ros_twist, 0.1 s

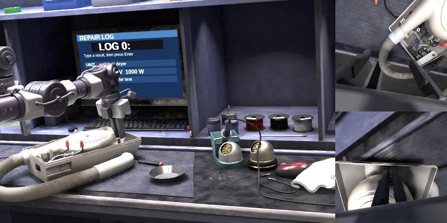R 754 -321 980, 15 -4 -99, -27 -96 0, 11. L 508 -80 1077, 0 0 -100, 0 -100 0, 104. Camera -829 -1184 1507, 89 38 -24, 37 -92 -10

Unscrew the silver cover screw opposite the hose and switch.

right_twist: {linear: {x: 0.009, y: -0.001, z: 0.002}, angular: {x: 0.02, y: 0.02, z: -0.28}}
right_gripper: {position: 0.020}
left_twist: {linear: {x: 0.000, y: 0.001, z: 0.000}, angular: {x: 0.00, y: 0.00, z: 0.00}}
left_gripper: {position: 0.104}
